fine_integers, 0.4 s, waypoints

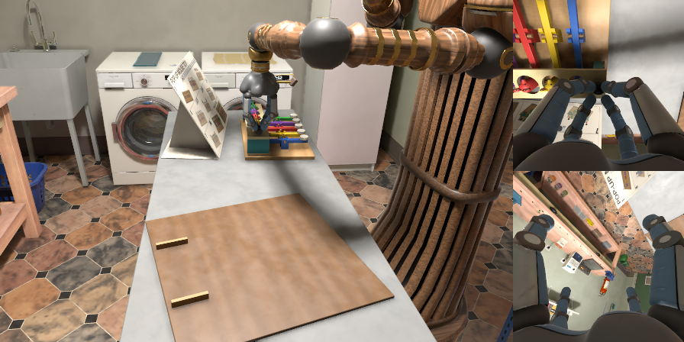R 774 -205 614, 57 3 -82, -1 100 3, 195, tips 0 -110 179, 109 0 179, 0 109 179, -109 0 179. L 561 -145 128, 0 0 -100, -57 82 0, 21, tips 0 21 178, 20 0 179, 0 -20 179, -21 0 179. Base. Camera 897 1077 611, -23 -85 -46, -97 25 3
77369,-20525,61408,24,25328,428,19540,0,-10959,17893,10939,1,17899,1,10941,17898,-10945,2,17896,56100,-14533,12761,9443,-29932,-29,2141,0,2084,17835,2047,-44,17869,13,-2018,17911,-2064,25,17862,0,0,0

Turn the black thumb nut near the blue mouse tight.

77361,-20537,61416,25,25328,428,19540,0,-10955,17894,10935,1,17900,1,10935,17900,-10935,2,17900,56084,-14532,12773,9443,-29932,-26,695,0,1417,17893,1257,-45,17893,13,-1154,17912,-1284,26,17884,1,-17,0
